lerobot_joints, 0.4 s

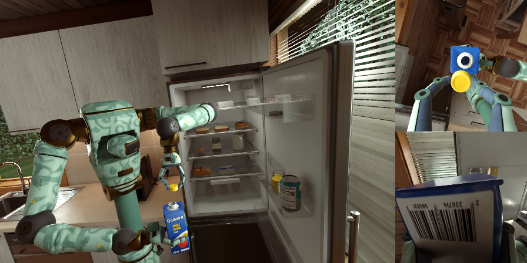R joints 19 30 -56 92 16 11 -74, 393 27 1280, 61 79 1, -79 61 0, 40, tips 0 -28 96, 0 23 96. L joints 92 38 -93 119 79 -74 144, 358 36 1406, 22 -20 -96, -50 -86 6, 20, tips 0 16 95, 0 -15 96. Torso joints 810. Camera 791 -221 1661, -74 64 -20, 67 73 -12
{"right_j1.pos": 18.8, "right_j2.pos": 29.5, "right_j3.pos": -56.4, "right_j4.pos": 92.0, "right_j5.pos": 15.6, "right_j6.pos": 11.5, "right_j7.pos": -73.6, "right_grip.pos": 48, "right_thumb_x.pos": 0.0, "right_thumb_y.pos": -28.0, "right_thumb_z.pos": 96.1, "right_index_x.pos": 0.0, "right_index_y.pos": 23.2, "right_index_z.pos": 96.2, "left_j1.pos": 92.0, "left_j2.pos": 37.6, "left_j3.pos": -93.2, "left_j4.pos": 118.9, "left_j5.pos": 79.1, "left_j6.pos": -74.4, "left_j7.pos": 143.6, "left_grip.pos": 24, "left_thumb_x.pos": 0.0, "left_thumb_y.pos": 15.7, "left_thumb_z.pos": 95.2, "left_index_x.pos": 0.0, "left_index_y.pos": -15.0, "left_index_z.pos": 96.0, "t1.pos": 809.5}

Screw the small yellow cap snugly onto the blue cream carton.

{"right_j1.pos": 18.8, "right_j2.pos": 29.6, "right_j3.pos": -56.4, "right_j4.pos": 92.2, "right_j5.pos": 15.6, "right_j6.pos": 11.3, "right_j7.pos": -73.6, "right_grip.pos": 31, "right_thumb_x.pos": 0.0, "right_thumb_y.pos": -8.1, "right_thumb_z.pos": 91.7, "right_index_x.pos": 0.0, "right_index_y.pos": -4.8, "right_index_z.pos": 86.2, "left_j1.pos": 90.1, "left_j2.pos": 31.7, "left_j3.pos": -95.8, "left_j4.pos": 116.2, "left_j5.pos": 69.9, "left_j6.pos": -74.0, "left_j7.pos": 148.2, "left_grip.pos": 6, "left_thumb_x.pos": 0.0, "left_thumb_y.pos": -13.5, "left_thumb_z.pos": 76.6, "left_index_x.pos": 0.0, "left_index_y.pos": 24.1, "left_index_z.pos": 63.1, "t1.pos": 809.5}
